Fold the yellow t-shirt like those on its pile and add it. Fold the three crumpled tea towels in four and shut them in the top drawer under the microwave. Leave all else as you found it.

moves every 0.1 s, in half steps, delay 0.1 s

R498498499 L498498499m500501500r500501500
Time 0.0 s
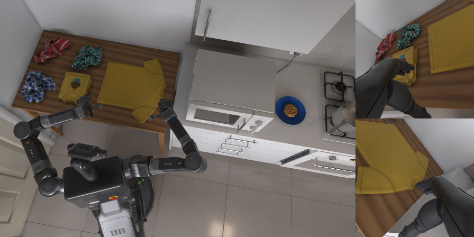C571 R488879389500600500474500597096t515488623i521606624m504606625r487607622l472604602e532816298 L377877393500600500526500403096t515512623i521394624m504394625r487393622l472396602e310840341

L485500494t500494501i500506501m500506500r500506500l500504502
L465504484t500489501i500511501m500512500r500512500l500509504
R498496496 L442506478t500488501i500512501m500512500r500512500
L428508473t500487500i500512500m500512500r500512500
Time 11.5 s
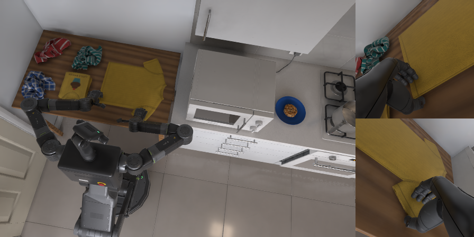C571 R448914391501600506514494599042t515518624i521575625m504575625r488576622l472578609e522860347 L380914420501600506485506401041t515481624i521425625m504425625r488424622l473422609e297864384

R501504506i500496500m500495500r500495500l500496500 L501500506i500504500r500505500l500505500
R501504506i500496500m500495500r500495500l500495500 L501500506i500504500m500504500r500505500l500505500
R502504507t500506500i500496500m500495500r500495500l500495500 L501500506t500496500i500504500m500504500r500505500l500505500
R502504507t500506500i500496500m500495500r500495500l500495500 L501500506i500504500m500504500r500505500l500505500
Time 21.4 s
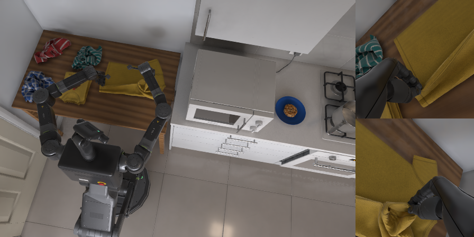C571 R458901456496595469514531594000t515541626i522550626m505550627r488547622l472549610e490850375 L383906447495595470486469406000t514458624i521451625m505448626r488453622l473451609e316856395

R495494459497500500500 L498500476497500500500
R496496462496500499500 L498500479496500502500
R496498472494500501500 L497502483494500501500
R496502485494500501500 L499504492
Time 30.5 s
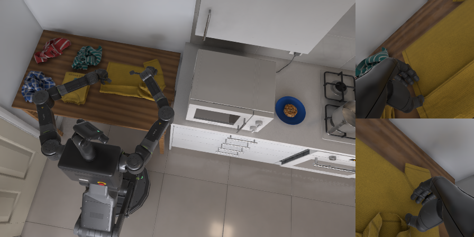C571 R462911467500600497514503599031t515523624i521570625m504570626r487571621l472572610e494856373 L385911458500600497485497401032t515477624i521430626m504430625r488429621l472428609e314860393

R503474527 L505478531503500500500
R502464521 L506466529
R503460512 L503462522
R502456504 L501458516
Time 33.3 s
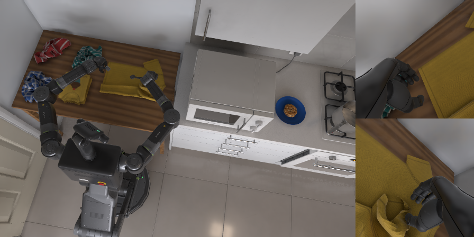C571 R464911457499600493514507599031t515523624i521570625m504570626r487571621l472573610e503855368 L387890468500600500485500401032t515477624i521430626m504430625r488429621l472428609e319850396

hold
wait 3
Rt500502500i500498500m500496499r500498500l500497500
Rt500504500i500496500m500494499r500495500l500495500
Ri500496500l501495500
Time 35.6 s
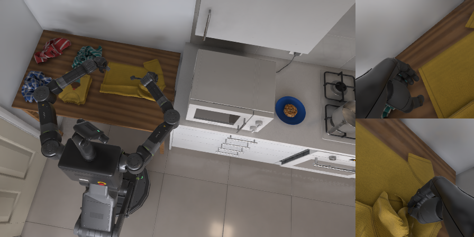C571 R463912457499600493514507599000t515539625i521549625m504547626r487547622l472549609e503856368 L387890468500600500485500401032t515477624i521430626m504430625r488429621l472428609e319850396

Rt500507499
Rt501507499i499499499
Rt502517493i498491496m501495497
Rt504529486i498484493m501491495
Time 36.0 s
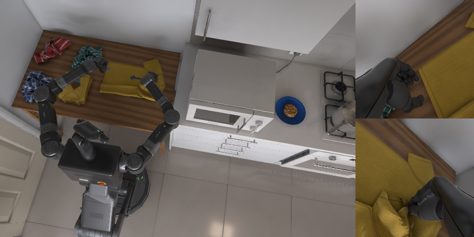C571 R464912457499600493514507599000t514541625i521550625m504548626r487547622l472549609e503856368 L387890468500600500485500401032t515477624i521430626m504430625r488429621l472428609e319850396

Rt506538478i498478489m501489493
Rt506536479i498477489
Rt506534480
hold
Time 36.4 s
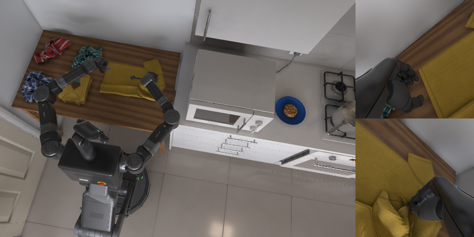C571 R464912457499600493514507599000t514547623i522551626m504547625r487547622l472549609e503856368 L387890468500600500485500401032t515477624i521430626m504430625r488429621l472428609e319850396

hold
R500498497
R498498496
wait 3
R500498497
hold
hold
R503490500
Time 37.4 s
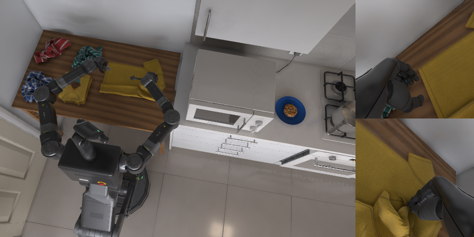C571 R463912456499600493514507599000t514547623i522550626m504547625r487547622l472549609e503856368 L387890468500600500485500401032t515477624i521430626m504430625r488429621l472428609e319850396

R503482502
R505476506
R506478509
R511484513
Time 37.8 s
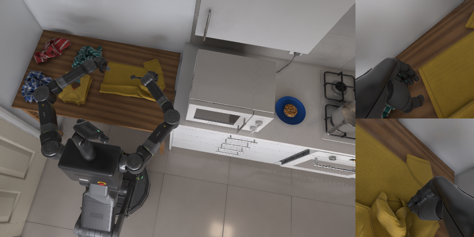C571 R464910457499600493514507599000t514547623i522550626m504547625r487547622l472549609e503855368 L387890468500600500485500401032t515477624i521430626m504430625r488429621l472428609e319850396

R511492515
R513498517t501496501i499500500m500503500r500504500l501504500
R513500517
R513500517r500503500e485498511
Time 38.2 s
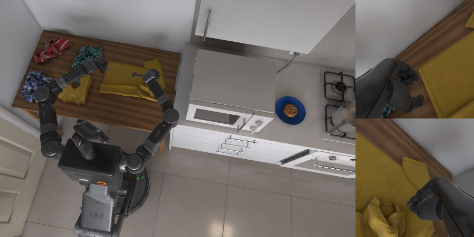C571 R466908460499600493514507599000t514546624i522551626m504548625r487548622l472550609e501855369 L387890468500600500485500401032t515477624i521430626m504430625r488429621l472428609e319850396

R509500514t502513495i499491496m500498498
R506500509
Rt502510497i499494498m500498499
Rt501503499i499497499m499500500
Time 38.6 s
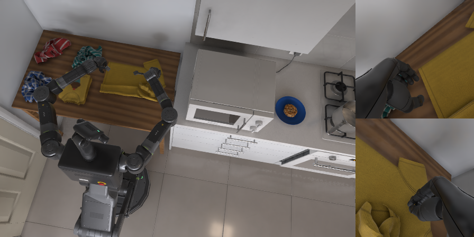C571 R468909464499600493514507599000t514544624i522551626m504549625r487551622l473553609e499854370 L387890468500600500485500401032t515477624i521430626m504430625r488429621l472428609e319850396

Rt500501499i499497499
Rt500500499i500498499
Rm501500500
hold
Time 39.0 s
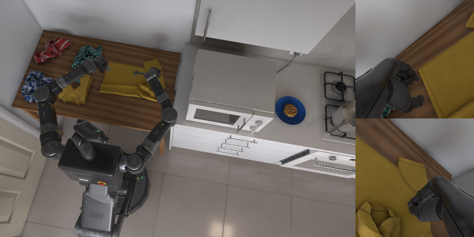C571 R468909464499600493514507599000t514542624i521550625m503550625r487551622l473553609e499854370 L387890468500600500485500401032t515477624i521430626m504430625r488429621l472428609e319850396

hold
Rt501504499
hold
hold
Rt501503499
Ri500501500
hold
Ri501502500
hold
hold
hold
Rt500503499
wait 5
Rt500503498
hold
hold
R496492495i501503501
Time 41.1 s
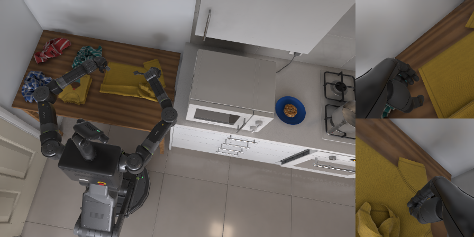C571 R469909464499600493514507599000t514541623i522549625m504550625r487551622l473553609e499854370 L387890468500600500485500401032t515477624i521430626m504430625r488429621l472428609e319850396

R494488491t500497500i501507501m500504500r500505500l499504501
R492486487t500487501i501516502m499515502r500511500l499509501
R489486485503500500500t500480501i501521501m500517501r500514500l500513501
R487488483i500518500m500512499l500513500
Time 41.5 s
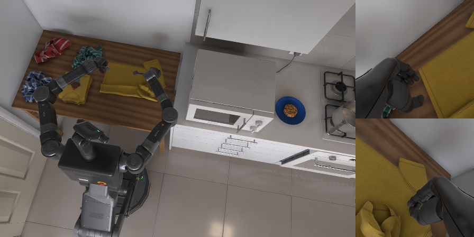C571 R468907462499600493514507599002t514538623i523555627m504555625r487556622l472557610e500854370 L387890468500600500485500401032t515477624i521430626m504430625r488429621l472428609e319850396

R489492482t500491500i499510499m500508499r500510500l501508499
R490498480t501498500i499503499l500507499
R490502480i499500499l500504500
R488508479i499499499
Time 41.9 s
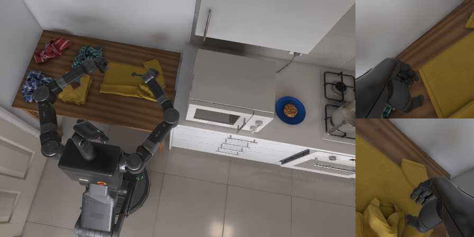C571 R465906459499600494514506599033t514522624i522572626m504569625r487569622l473570609e502853368 L387890468500600500485500401032t515477624i521430626m504430625r488429621l472428609e319850396

R490512480t500501500
R493514482t500501500
R497514488
R497514490t501501500i500499500
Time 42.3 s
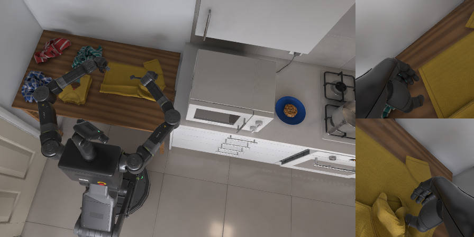C571 R464909456499600494514506599032t514523624i521571625m504570625r487571622l472573609e504854367 L387890468500600500485500401032t515477624i521430626m504430625r488429621l472428609e319850396

R499514494
R500514497
R500512497
hold
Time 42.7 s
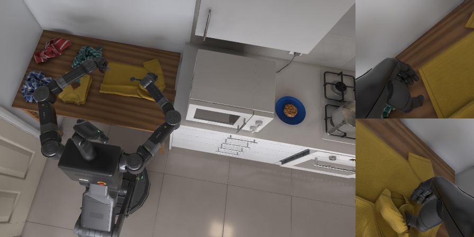C571 R463912455499600494514506599031t515523624i521570625m504570625r487571622l472573609e504856366 L387890468500600500485500401032t515477624i521430626m504430625r488429621l472428609e319850396

R500500497
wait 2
R500498500t500504500i500495500m500495500r500495500l500495500
R499498502
R499498504i500495500m500495500r500495500l500495500
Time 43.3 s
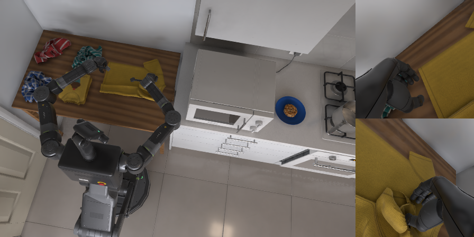C571 R463913455499600494514506599029t515524624i521569625m504569625r487570622l472572610e504857366 L387890468500600500485500401032t515477624i521430626m504430625r488429621l472428609e319850396

R499498504t500503500i500495500m500495500r500495500l500494500
R500498503t500503500i500495500m500495500r500495500l500494500
R500498503t500503500i500495500m500495500r500495500l501494500
R500496503t500504500i500495500m500495500r500495500l501494500e494494505
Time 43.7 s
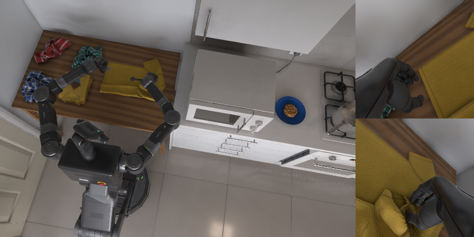C571 R463914456499600494514506599018t515528624i521562626m504562625r487563622l472564610e503857367 L387890468500600500485500401032t515477624i521430626m504430625r488429621l472428609e319850396

R500496503i500495500m500495500r500495500l500494500
R502496504t500504500i500494500m500495500r500495500l500494500
R499498504t500504500i500494500m500495500r500495500l500494500
R499498504t500504501i500494500m500495500r500495500l500494500
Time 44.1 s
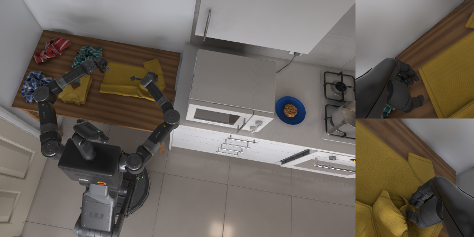C571 R464913457499600494514506599009t515532624i521556626m504556625r487557622l472556610e503856368 L387890468500600500485500401032t515477624i521430626m504430625r488429621l472428609e319850396

Rt500505500i500494499m500494500r500494500l500494499
R500498500t500506500i500494499m500494500r500494500
Rt500507499r500495500
hold
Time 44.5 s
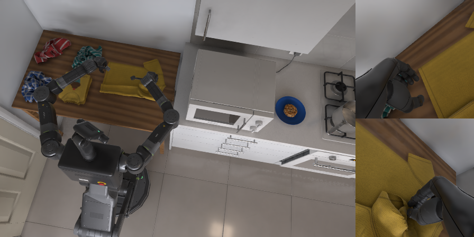C571 R464913458499600494514506599001t515535625i522550626m504550626r487550622l472549609e502856368 L387890468500600500485500401032t515477624i521430626m504430625r488429621l472428609e319850396

Rt501518494i498491496m501495497
Rt503532486i497483492m501491495
Rt505542478i497478488m501489493
hold
